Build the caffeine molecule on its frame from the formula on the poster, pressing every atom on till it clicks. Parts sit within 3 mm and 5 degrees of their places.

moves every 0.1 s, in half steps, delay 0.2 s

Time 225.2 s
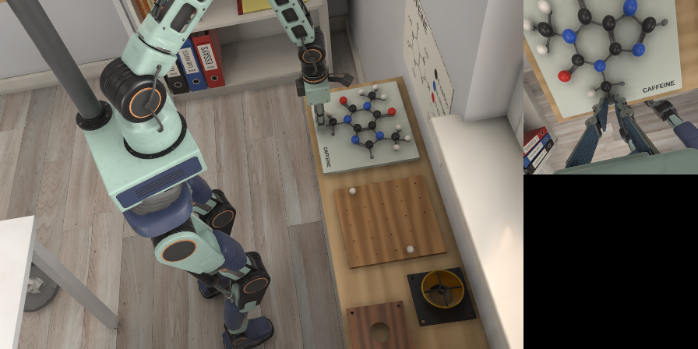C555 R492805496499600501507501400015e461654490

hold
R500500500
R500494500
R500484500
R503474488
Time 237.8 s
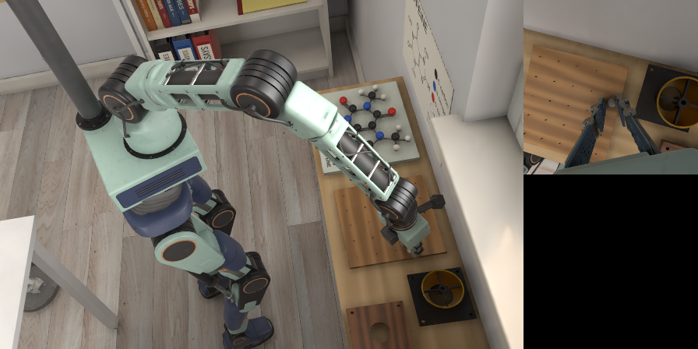C555 R539807397517598513557501418024e474672407

hold
hold
hold
hold
hold
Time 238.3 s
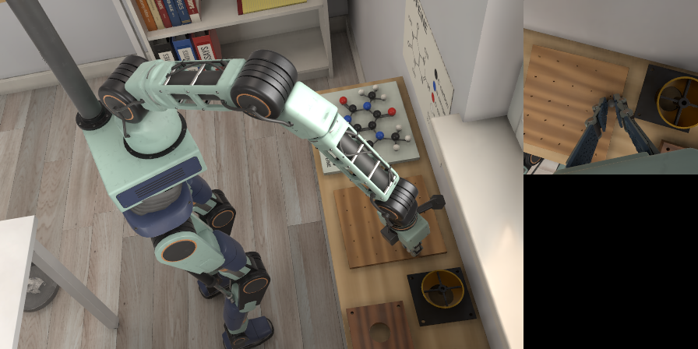C555 R539807397517598513557501418016e474672407

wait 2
R500488500
R499474502
R495456515500496500500
R493450534500490500500
R489458565500482500500
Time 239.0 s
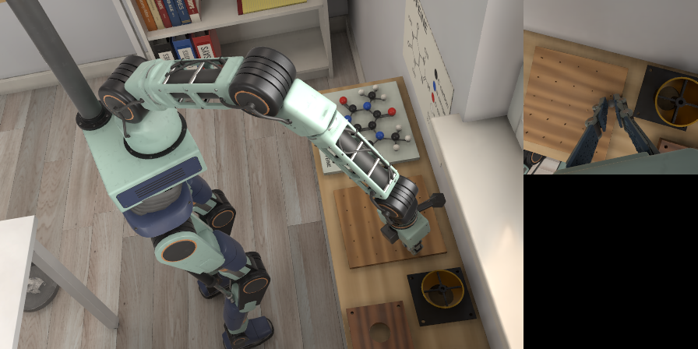C555 R539804397517598513557501418016e472668408

R484474591501474503500
R480490603501470503500e504472545
R480496605502470501500
R480500605500470500500
R480500603500470500500
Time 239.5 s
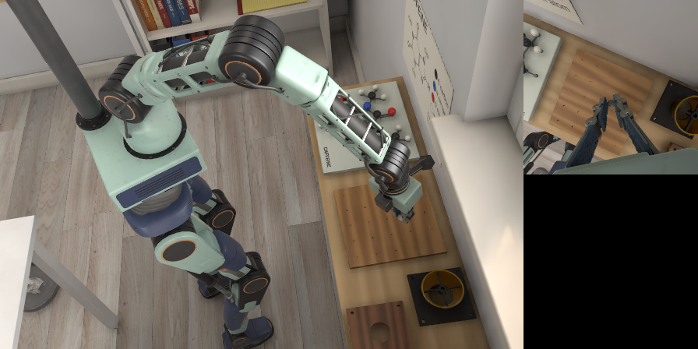C555 R535796418514598516573501431016e471658418

R481502601502470501500
R480500603502470501500
R480500603500470500500
R480502605500470500500
R482510590502474501500
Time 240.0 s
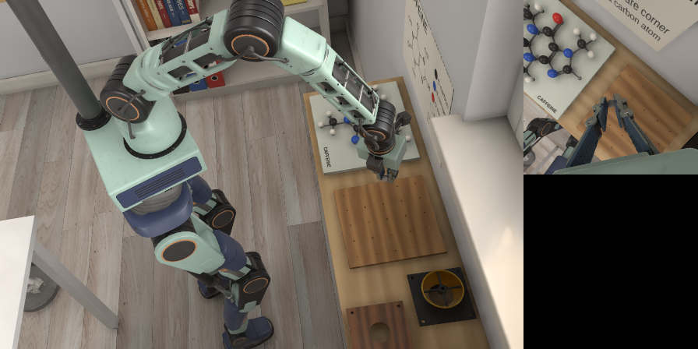C555 R529796446509598519589501454016e473655429

R487514573502480501500
R491518549500486500500
R496516524
R497510507
R500504500
